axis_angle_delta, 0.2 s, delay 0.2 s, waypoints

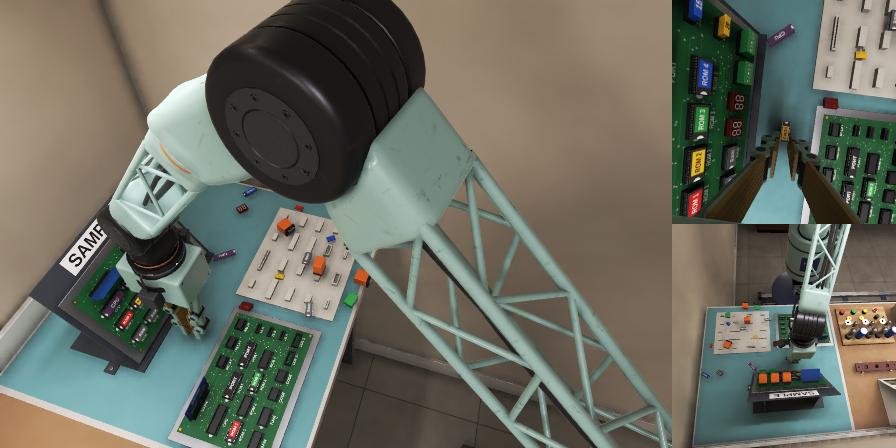R 813 -185 26, 0 0 -100, -100 1 0, 15. Camera 388 162 907, 20 -60 -77, -95 -31 -1

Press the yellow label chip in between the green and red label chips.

position: 0.0 0.0 -0.2; rotation: 0.56 0.37 0.74 0.2; gripper: 2.0
